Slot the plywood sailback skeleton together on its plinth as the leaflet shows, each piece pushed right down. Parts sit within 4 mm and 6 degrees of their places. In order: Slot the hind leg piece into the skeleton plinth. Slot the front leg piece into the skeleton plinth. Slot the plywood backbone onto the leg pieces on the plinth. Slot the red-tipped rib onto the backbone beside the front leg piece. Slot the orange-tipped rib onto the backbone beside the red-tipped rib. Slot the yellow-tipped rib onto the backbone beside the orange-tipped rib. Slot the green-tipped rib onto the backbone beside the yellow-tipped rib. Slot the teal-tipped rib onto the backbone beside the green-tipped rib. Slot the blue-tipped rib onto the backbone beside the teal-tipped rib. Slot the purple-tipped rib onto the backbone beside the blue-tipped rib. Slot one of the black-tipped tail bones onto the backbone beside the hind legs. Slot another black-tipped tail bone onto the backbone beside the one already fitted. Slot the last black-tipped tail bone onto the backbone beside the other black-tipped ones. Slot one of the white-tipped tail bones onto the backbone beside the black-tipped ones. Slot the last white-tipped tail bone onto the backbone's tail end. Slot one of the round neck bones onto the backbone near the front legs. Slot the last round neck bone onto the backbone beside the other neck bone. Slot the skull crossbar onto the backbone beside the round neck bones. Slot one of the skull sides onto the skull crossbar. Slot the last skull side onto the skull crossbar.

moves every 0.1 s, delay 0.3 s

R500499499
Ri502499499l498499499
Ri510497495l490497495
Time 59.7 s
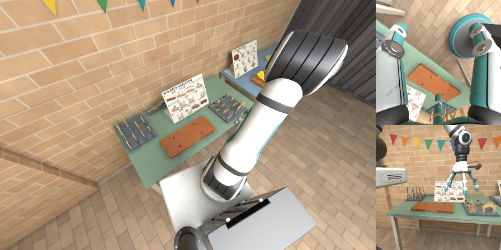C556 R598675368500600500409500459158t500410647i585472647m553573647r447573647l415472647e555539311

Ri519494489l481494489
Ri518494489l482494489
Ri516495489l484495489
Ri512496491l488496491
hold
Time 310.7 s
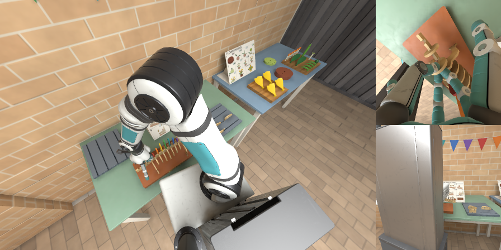C556 R441689317498600502582501557003t500492646i589471645m506508647r494508647l402468641e493540295

R501505500
R501504499
R502504499
R502504500
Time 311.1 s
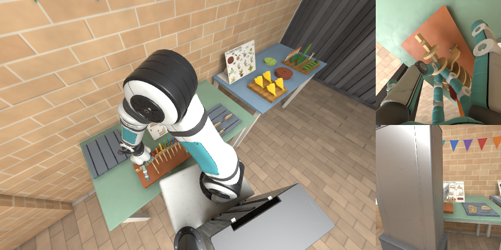C556 R441691317498600502582501557003t500492646i589471645m506508647r494508647l402468641e490541296

R501502500
hold
hold
hold
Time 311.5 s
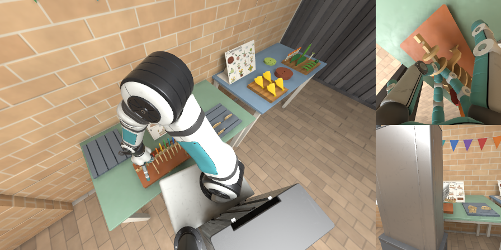C556 R441693317498600502582501557003t500492646i589471645m506508647r494508647l402468641e489542296

Rt500509495m495491495r504495497
Rt500502499m499498499r501499499l499500500
Rt500499500m500501500r499500500
Rr499500500
Rt500500499m500500499r500500499
Rt500499499m501500499r500501499l501500501
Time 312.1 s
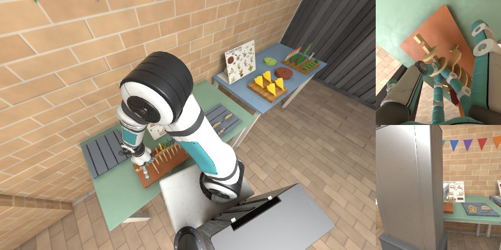C556 R441693317498600502582501557005t500490647i589471645m507509648r493509647l402468641e489542296

Rt500496499m503503499r498503499
Rt500491500i511497494m504506500r496506500l494498496
Ri515495491m504506500l493498495
Ri518494488l489496491
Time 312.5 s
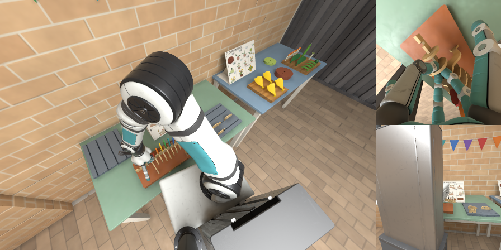C556 R441693317498600502582501557008t500489646i589471645m507510647r492510646l401468641e489542296

Rt500499500i512496491m501502500
Ri509497493l493498494
Ri505498495l494498494
Ri503499497l496499496
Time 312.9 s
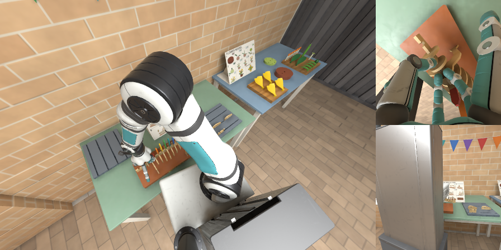C556 R441693317498600502582501557023t500480647i605466635m511515647r489516647l394466635e489542296

Rl496499496
Rl498499498
R501498500i501500499
R501497500l497499497
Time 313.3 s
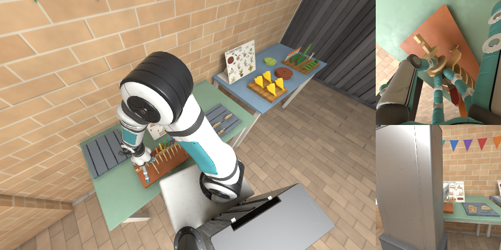C556 R441693317498600502582501557023t500481647i612463630m511516647r488516647l391465632e489542296

R501496500
R502494500
R502487499l496499496
R502474500
R505462502500501500500
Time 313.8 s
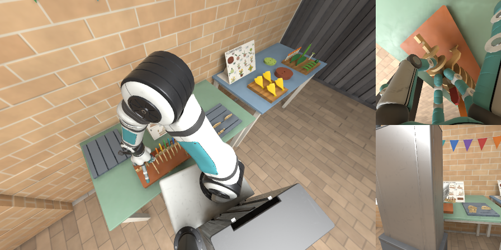C556 R441692317498600502582501557023t500481647i613463629m511516647r488516647l391464632e490541296

R513455506500504500500l497499498
R523452512499508500500
R537451520499513499500l498499497
R548453525500516499500l498499498
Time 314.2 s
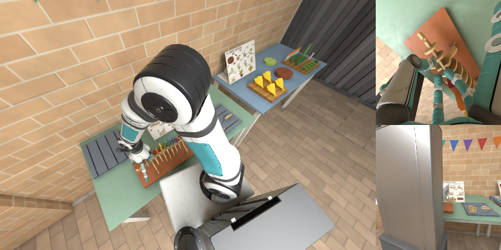C556 R442680318497600502583501555023t500481647i613463629m511516647r488516647l390464632e503535291

R555457529500519499500
R558465530500520499500
R558479531500520499500
R558492531499520498500
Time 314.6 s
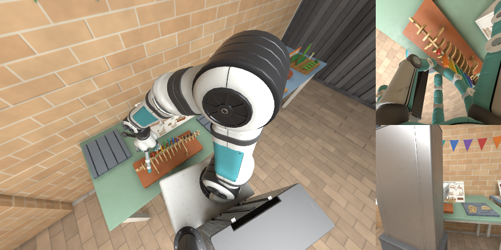C556 R458659326497600502593502538023t500481647i613463629m511516647r488516647l387463629e527529282

R558501532499520498500
R558510532500520498500
R558522532501520498500
R559534532500520499500
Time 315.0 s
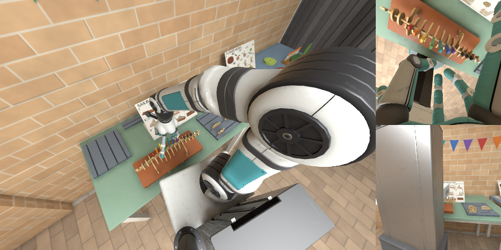C556 R480651338498600501599502512023t500481647i613463629m511516647r488516647l387463629e535529275

R559543532500520499500
R559548532500520498500
R558549531501520498500
R559550531501520499500
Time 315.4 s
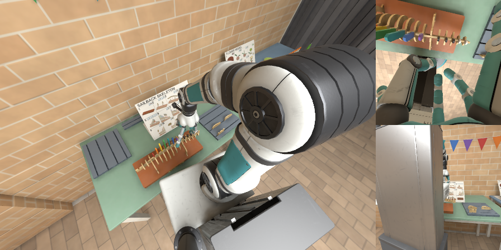C556 R508662353498600500598502479023t500481647i613463629m511516647r488516647l387463629e529529286

R559550530501520499500
R559550530500520499500
R558549530500520499500
R555547528501519499500
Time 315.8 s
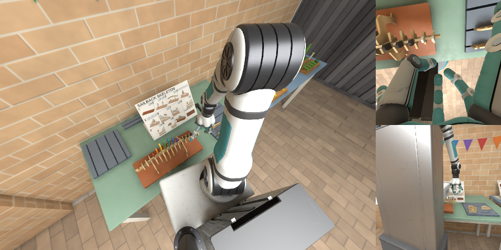C556 R532683366499600500587501451023t500481647i613463629m511516647r488516647l387463629e533537314

R547542524501516499500
R536533517501512499500
R521520510501507499500
R510509504501503499500
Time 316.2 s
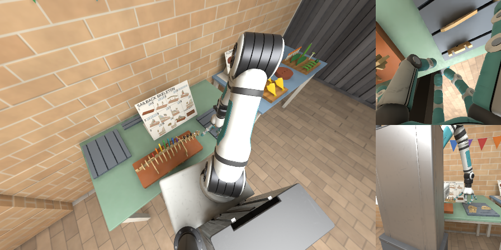C556 R555704378499600499570500428023t500481647i613463629m511516647r488516647l387463629e546552336

R503503501
hold
R500500499500500499500
hold
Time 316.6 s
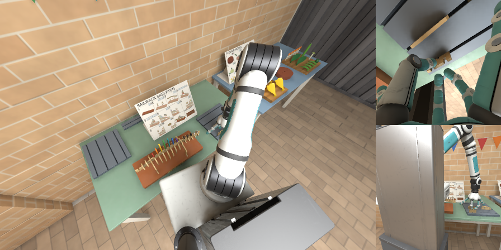C556 R564711383499600500563500422023t500481647i613463629m511516647r488516647l387463629e550557340

hold
R499506498t500503500m498498500r502498500
R499513497t500505500m497496500r503496500
R499513498t500505500m497496500r503496500
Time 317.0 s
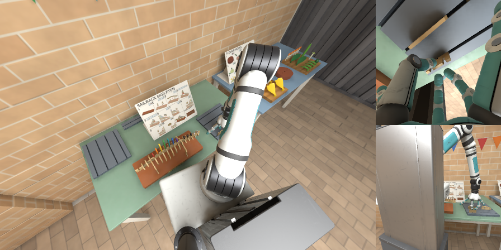C556 R564711383500600500563500422023t500481647i613463629m511516647r488516647l387463629e550557340

R500508499t500505500m497495500r503495500
R500503499501501500500t500505500m497495500r503495500
Rt500505500m497495500r503495500
Rt500505500m496495499r504495499
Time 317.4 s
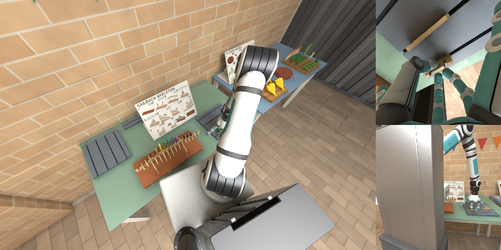C556 R563716382500600499563499422014t500486647i613463629m509512647r491513647l387463629e551561343

Rt500500499m497496500r504495500
Rt500505496i499500502m496495496r504495496l502501502
Rt500511493i497501503m493492493r507492493l505502505
R500497500t500515491i494502505m491489491r508490491l506502505
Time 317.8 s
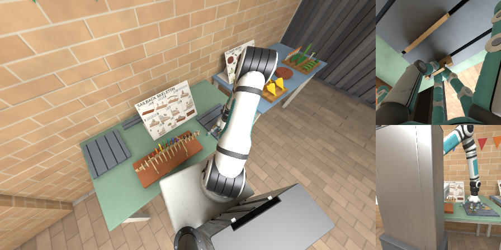C556 R563717382500600500562500421006t500490648i613463629m507509648r493509648l387463629e551561343

R500494500i494502505m492490492l506502505
R500490499i494502505l506502505
R500488499i494502505l506502505
R500489499i494502504l506502505
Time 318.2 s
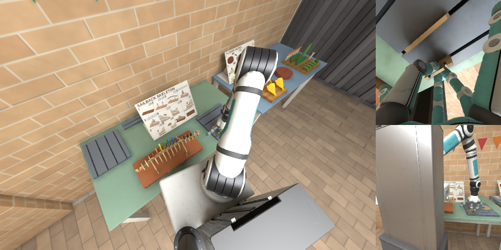C556 R563716382500600500562500421003t500490646i609465633m506507647r494508647l392465634e551560342

R500491498i494502504l506502504
R500494498i494502504l503501502
Ri493502504
Ri493502504l502501501
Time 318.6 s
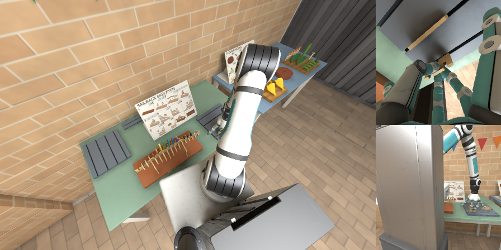C556 R563712383500600500562500421003t500491646i601467638m506507647r494507647l399467639e550557340

Ri493502504
Ri494502503l503501502
Rl503501502
hold
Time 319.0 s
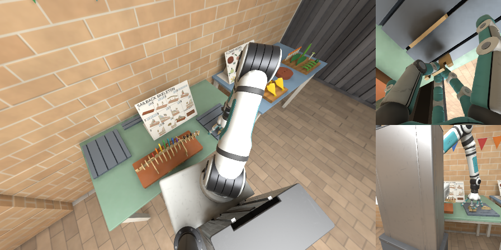C556 R563711382500600500562500421003t500491646i594469643m506507647r494507647l402468641e550557340

R499499499
hold
hold
hold
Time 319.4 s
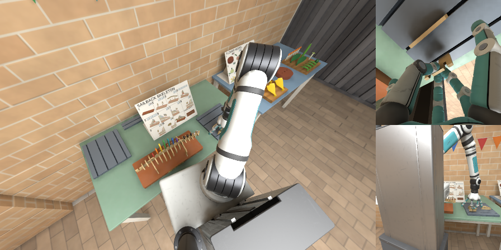C556 R563711382500600500562500421003t500491646i589471645m506507647r494507647l405469643e550557340

R497496497500499500500
R492490494500497500500
R480476488500493500500
R467463481500489500500
R454454474500485500500
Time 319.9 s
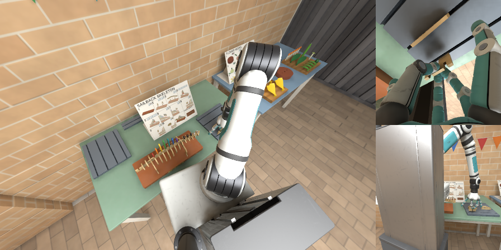C556 R561709381500600500563500423003t500491646i589471645m506507647r494507647l406470643e548555338

R446451469500483501500
R442450467500482501500
R441449466499481501500
R441449466499481501500t500514491r508491493
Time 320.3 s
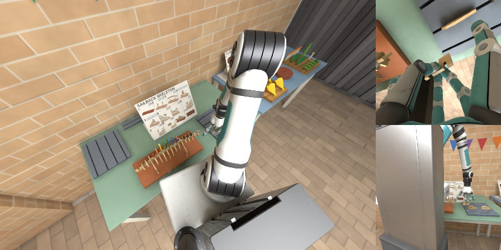C556 R543691371500600501578500437003t500491646i589471645m506507647r494507647l406470643e536540321

R442449467499481501500
R442449467499481501500
R442450467499481501500
R442455467499481501500
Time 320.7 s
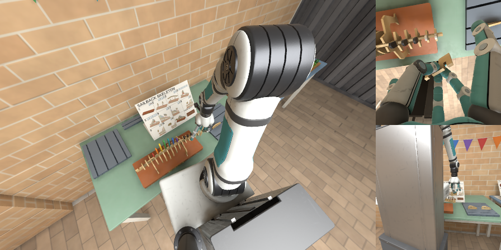C556 R518669358501600501592500462003t500491646i589471645m506508647r494508647l406470643e529530291

R442462468499481501500
R441475469498481501500
R441488468498481501500
R441500468499481502500
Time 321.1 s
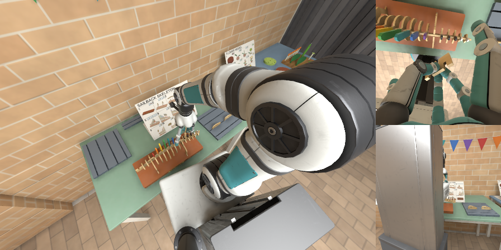C556 R492650344501600502599499490003t500491646i589471645m506508647r494508647l406470643e536530271

R441509468499481502500
R441522468499481501500
R441535468499481501500
R442544468499481501500
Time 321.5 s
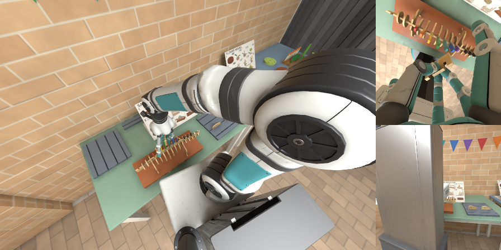C556 R467649329500600502598500518003t500491646i589471645m506508647r494508647l406470643e533529277

R444548469499481502500
R451550472499484502500
R461550478499487502500
R476545486499492502500
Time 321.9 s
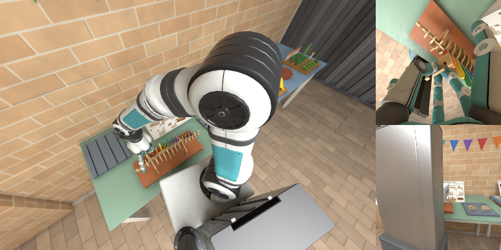C556 R442666316500600501589499545003t500491646i589471645m506508647r494508647l406470643e509532288

R488537493500496501500
R496524497500498501500
R500512499
R502504500
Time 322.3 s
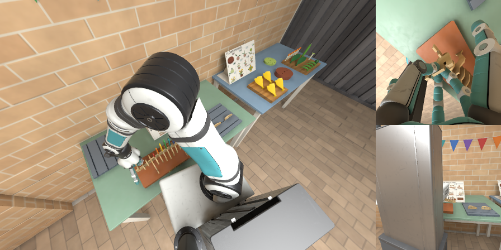C556 R430686309500600501582500557003t500491646i589471645m506508647r494508647l406470643e489541291

R501501500
hold
hold
Rm492489492r507492494
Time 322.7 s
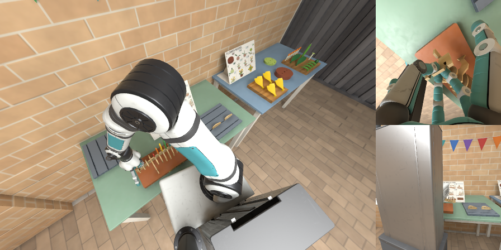C556 R430689309499600500582501557003t500491646i589471645m506508647r494508647l406470643e486543292

hold
R502499500
R503499501
hold
hold
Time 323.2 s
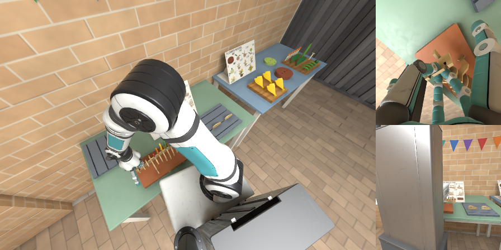C556 R430689309499600500582501557003t500491646i589471645m506508647r494508647l406470643e486543292

hold
R500500499500501499500
R500501499502502498500
R500501499502502498500
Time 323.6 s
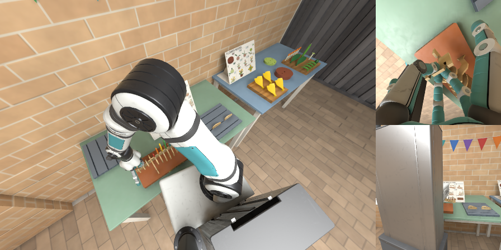C556 R430689309499600500582501557003t500491646i589471645m506508647r494508647l406470643e486543292

hold
R502501500
R502503500
R501505500
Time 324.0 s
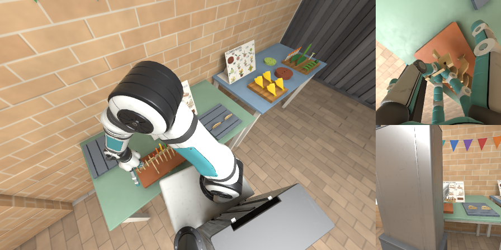C556 R430690309502600502583498555003t500491646i589471645m506508647r494508647l406470643e485543292

R501505500
R501505500
R502505500
R501505499
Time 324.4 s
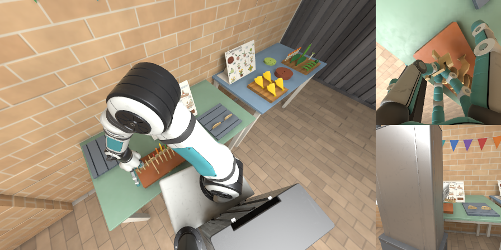C556 R430692309501600502583498555003t500491646i589471645m506508647r494508647l406470643e484544292

R501504499
R501504500
R501505500
R501505500
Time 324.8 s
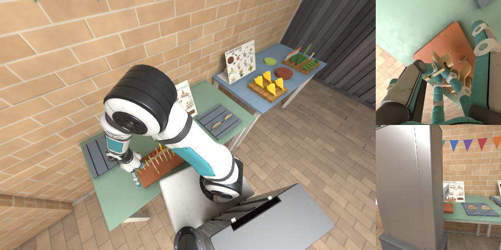C556 R430694309502600502583498555003t500491646i589471645m506508647r494508647l406470643e482546293

R501504500
hold
hold
Rt500513492m492490492r507493494
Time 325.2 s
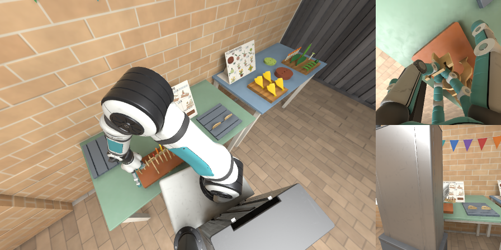C556 R430697309502600502583498555003t500491646i589471645m506508647r494508647l406470643e480547293

Rt500506497m496495497r503497498
Rt500499500m501500500r500499500
Rr499500500
Rm500500499r500500499
Rt500500499m500501499r500501499
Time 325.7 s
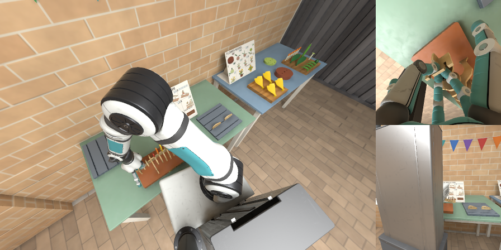C556 R430697309501600502583498555004t500491646i589471645m506508647r494509647l406470643e480547293

Rt500499499m501502499r499502499
Rt500494500i504499498m503505500r497505500l497499498
Rt500491500i512496493m504506500r496506500l490497493
Rt500493501i513496492l490496493
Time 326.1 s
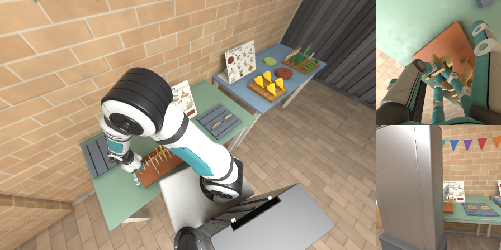C556 R430697309501600502583498555008t500489646i589471645m508510647r493510647l406470643e480547293

Rt500497501i513496492l489496492
Ri510497493r499501500l490497492
Ri508497494m500501500l492498493
Ri507498494
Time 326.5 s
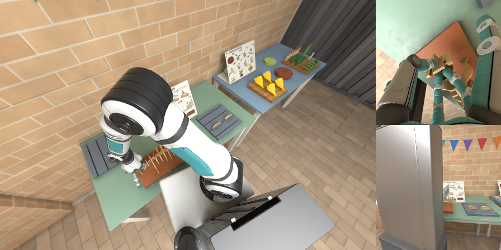C556 R430697309501600502583498555021t500481646i600468639m511515646r489515647l397466637e480547293

Ri506498495l496499496
hold
hold
R501498499
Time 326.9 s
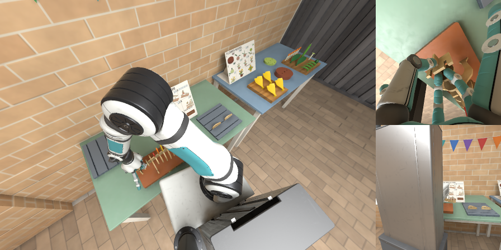C556 R430697309501600502583498555022t500481647i610464631m511515646r489516647l390465632e480547293

R501497499l496498496
R502495500
R502493500l497499497
R502486502l500500499
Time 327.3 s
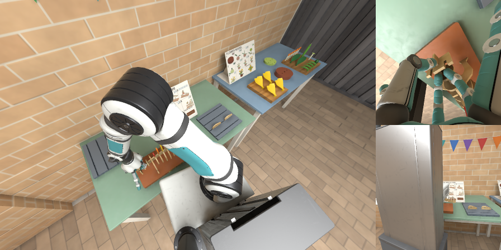C556 R430696309501600502583498555022t500481647i613463629m511515646r489516647l389464631e480547293

R504476505500501500500
R509465517500505500500l499500499
R517459531500509500500l498499498
R524457544500512500500
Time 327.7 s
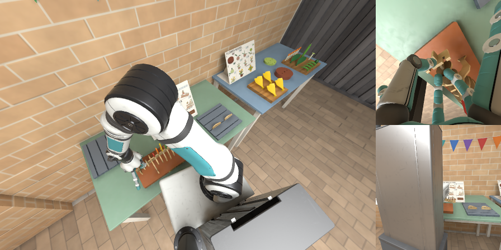C556 R430692309501600502583498555023t500481647i613463629m511516646r489516647l389464631e483545293

R530457552500515500500l496499496
R534462554500517499500
R537470553500517499500
R539481551500517499500
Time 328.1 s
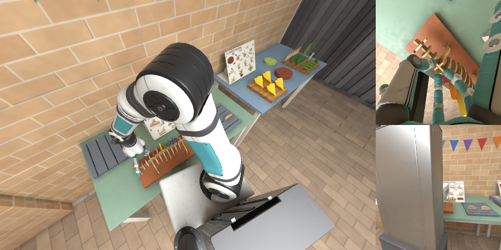C556 R439672327501600501592499540023t500481647i613463629m511516646r489516647l390464632e502536294

R540491549500517500500
R542497547500517500500
R544499544501517499500
R547500541501518499500
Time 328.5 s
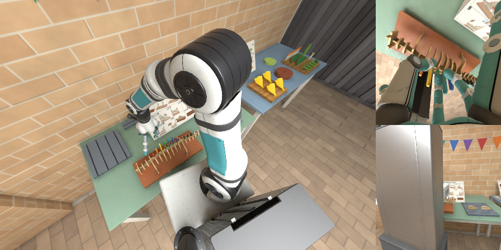C556 R456663349501600500599499515023t500481647i613463629m511516646r489516647l389464631e511534297

R548501538501518500500
R550505536500517500500
R552511534500517499500
R554521531501517499500
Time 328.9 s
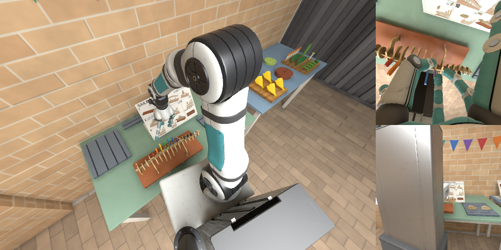C556 R475663367500600500599499489023t500481647i613463629m511516646r489516647l389464631e516534303

R555531528501517499500
R557539525501517500500
R559543523501517500500
R561544520501517500500
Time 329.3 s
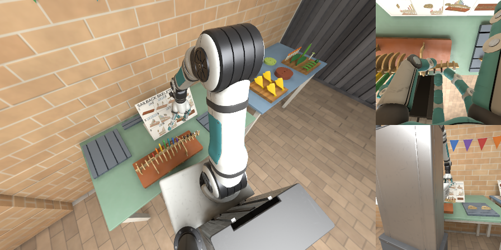C556 R497672381501600499593499464023t500481647i613463629m511516646r489516647l389464631e520537313

R562544517501517499500
R564544514501517499500
R565544512501517499500
R560539509501516500500
